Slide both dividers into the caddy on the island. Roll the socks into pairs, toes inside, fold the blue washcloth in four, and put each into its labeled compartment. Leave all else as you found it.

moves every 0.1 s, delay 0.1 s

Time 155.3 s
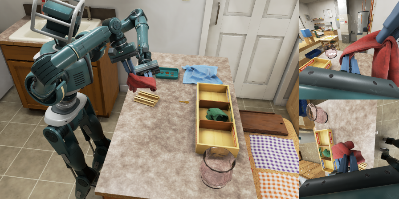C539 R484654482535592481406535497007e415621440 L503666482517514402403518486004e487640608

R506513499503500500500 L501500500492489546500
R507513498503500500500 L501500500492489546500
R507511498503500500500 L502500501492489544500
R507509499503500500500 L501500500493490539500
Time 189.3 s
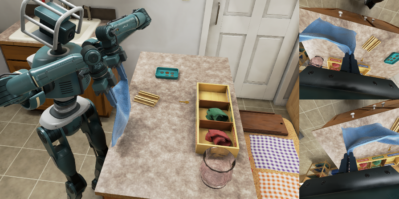C539 R467665448531595495515500599004e383630421 L474665494531595495515500599003e491623562

hold
hold
hold
hold
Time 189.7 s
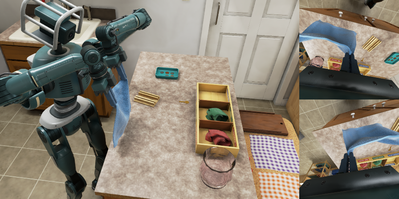C539 R467665449531595495515501599004e383630422 L474665494531595495515500599003e491623562

hold
hold
hold
hold
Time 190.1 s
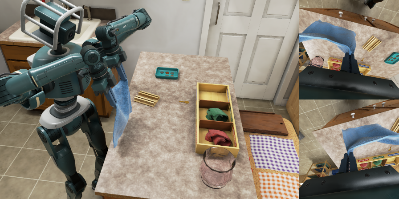C539 R467665448531595495515501599004e383630421 L474665494531595495515500599003e491623562

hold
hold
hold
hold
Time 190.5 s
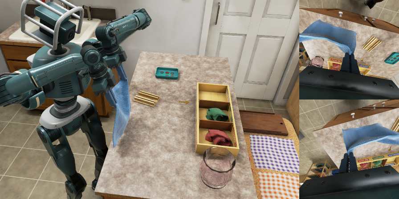C539 R467665448531595495515501599004e383630421 L474665494531595495515500599003e491623562

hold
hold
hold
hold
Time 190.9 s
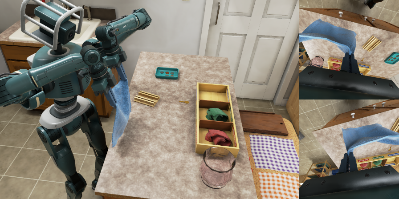C539 R467665448531595495515501599004e383630421 L474665494531595495515500599003e491623562

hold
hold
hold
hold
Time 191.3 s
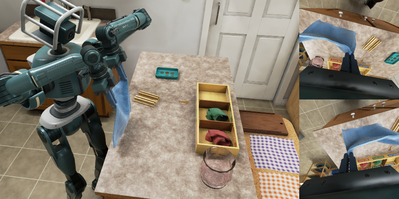C539 R467665448531595495515501599004e383630421 L474665494531595495515500599003e491623562

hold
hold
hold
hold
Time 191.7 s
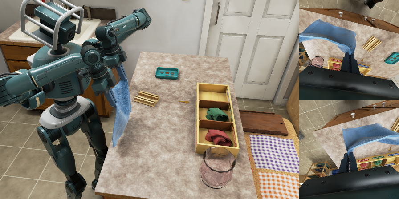C539 R467665448531595495515501599004e383630421 L474665494531595495515500599003e491623562

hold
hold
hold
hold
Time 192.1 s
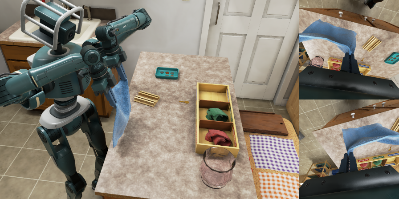C539 R467665448531595495515501599004e383630421 L474665494531595495515500599003e491623562

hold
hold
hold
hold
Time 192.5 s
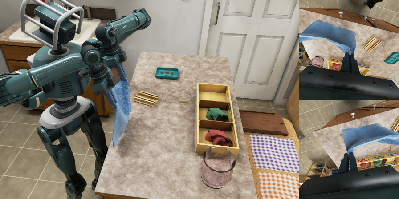C539 R467665448531595495515501599004e383630421 L474665494531595495515500599003e491623562

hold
R507497500500499499500 L505496505500499499500
R514497500 L510495508
R520507499501499501500 L518506506500499501500
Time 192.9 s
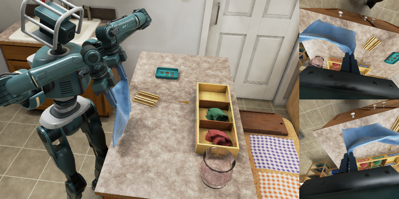C539 R468664448531595495514500599004e384630422 L474664494531595496514500599003e491623563

R524519497501500504500 L524519500501500503500
R528524496500500505500 L529524496501500505500
R530522496500500504500 L531522495501500505500
R531519496500500504500 L531519497500500504500
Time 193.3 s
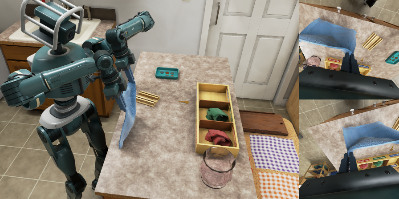C539 R478670447527596496513500599004e394633424 L484670495527596497513500599003e496629565

R530517496501500503500 L531517497500500503500
R527514497501500503500 L528514497500500503500
R522511497 L522511497
R512506498 L512506498
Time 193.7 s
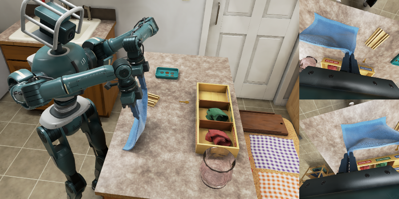C539 R490678446521598498513500599004e407638430 L497678493521598497513500599003e501636567

L504502499
R499499500500501500500
L499500500
Le498497501
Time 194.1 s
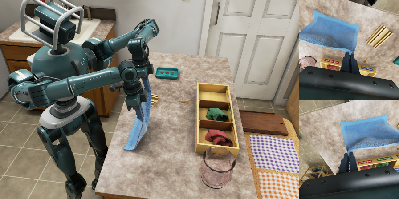C539 R493679445521598497513500599004e410639431 L500679493521598497513500599003e502637567

hold
R500500500
hold
hold
